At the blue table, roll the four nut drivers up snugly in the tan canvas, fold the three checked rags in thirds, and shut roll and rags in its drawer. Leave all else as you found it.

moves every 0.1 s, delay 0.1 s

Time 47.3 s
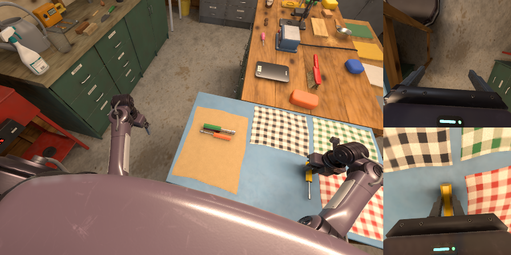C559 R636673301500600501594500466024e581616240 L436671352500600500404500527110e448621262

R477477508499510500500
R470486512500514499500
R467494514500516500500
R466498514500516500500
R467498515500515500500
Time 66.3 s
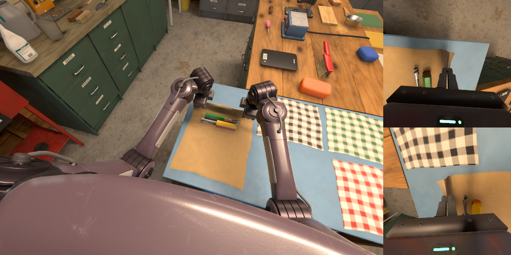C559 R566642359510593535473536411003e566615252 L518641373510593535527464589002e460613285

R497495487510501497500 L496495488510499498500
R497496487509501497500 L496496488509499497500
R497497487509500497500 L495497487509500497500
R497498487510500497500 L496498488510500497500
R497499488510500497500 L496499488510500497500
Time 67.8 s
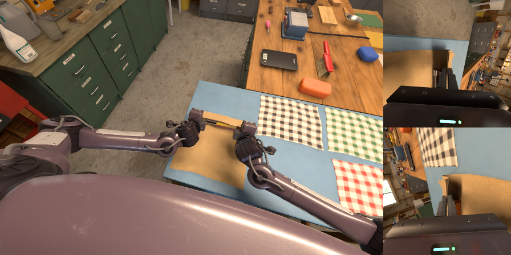C559 R560645341523558578483581444003e609599238 L512644355524559577518419556002e414592302

hold
hold
hold
R500500499500500500520
hold
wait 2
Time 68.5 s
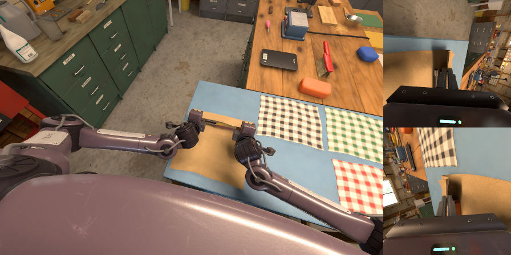C559 R560645341523558578483582445003e609599239 L512644355524558578517419555002e414591302

hold
hold
hold
hold
hold
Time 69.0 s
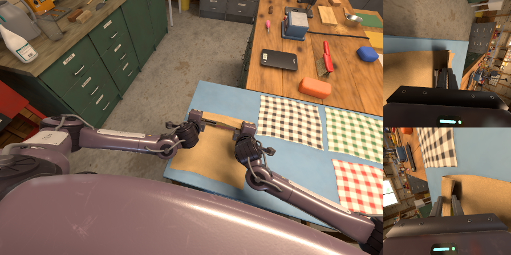C559 R560645341523558578483581445023e609599239 L512644355523558578517419556002e415592302

hold
R498496492500500500503
R496492487500500500509
R495490487499500500500
R495489489498500501518
R494491494493500502500
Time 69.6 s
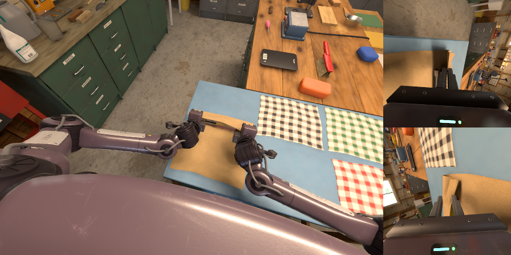C559 R559642337523559578483581444023e610598239 L512644355524558578517419556002e415592302

R494491499487500504513
R495490502486500504500
R498491502486500503508
R498492504486500504500
R499493505485500504511
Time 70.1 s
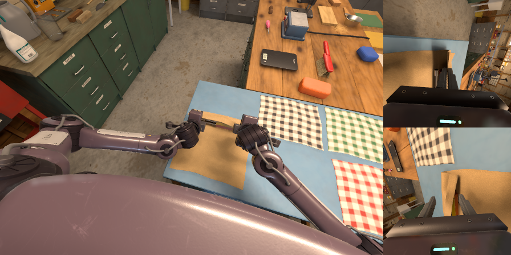C559 R557637337518577561478564426058e599609230 L512644355523558578517419556002e414592302

R498494507485500504500
R497496508485500504511
R496498509484500505500
R496500510484500505510
R495501511485500504500
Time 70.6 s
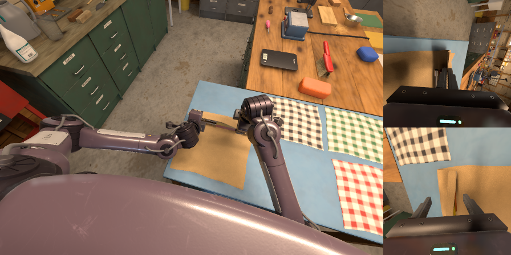C559 R555636341510593535473536411086e570619239 L512644355524558578517419556002e415592302

R495502511485501504500
R496501508489501503500
hold
hold
hold
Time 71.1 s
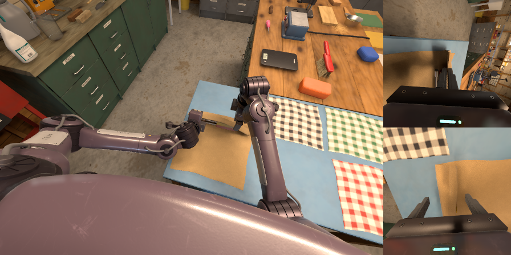C559 R553637345505599516472517406090e561615252 L512644355524558578517419556002e415591302

hold
hold
hold
R501500500
hold
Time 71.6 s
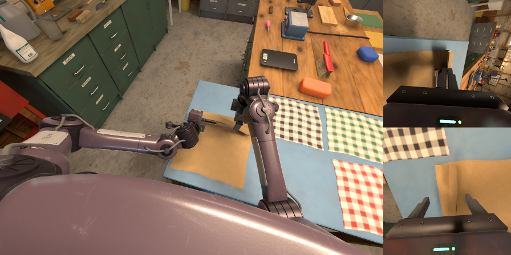C559 R553637346505599516471517406090e561615252 L512644355524558578517419556002e415591302

hold
L500499499501500500510
L500500499501500500506
hold
hold
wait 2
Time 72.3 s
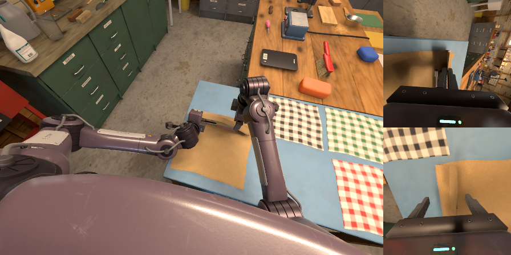C559 R553637346505599516471517406090e561615253 L512645355524558578517418555002e415591302

hold
hold
L501499498500500500497
hold
L501499499500500500506
